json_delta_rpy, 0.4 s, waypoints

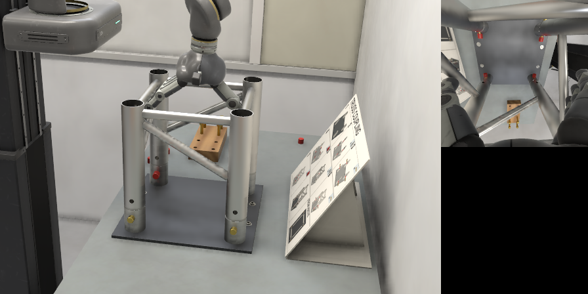R 398 -47 247, -7 2 -100, -100 0 7, 152, tips 0 -117 157, 30 119 159, 0 121 159, -30 121 159. Base. Camera 629 -1359 775, -12 91 -41, 99 15 4

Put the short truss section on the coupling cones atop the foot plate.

{"arm": {"position": {"x": -1.0, "y": -0.5, "z": 4.7}, "rotation": {"roll": 0.3, "pitch": -0.4, "yaw": 0.0}, "thumb": {"thumb_x": 0.0, "thumb_y": 8.6, "thumb_z": 8.6}, "index": {"index_x": 0.0, "index_y": -13.7, "index_z": 8.8}, "middle": {"middle_x": 0.0, "middle_y": -14.2, "middle_z": 9.6}, "ring": {"ring_x": 0.0, "ring_y": -14.7, "ring_z": 8.9}}}
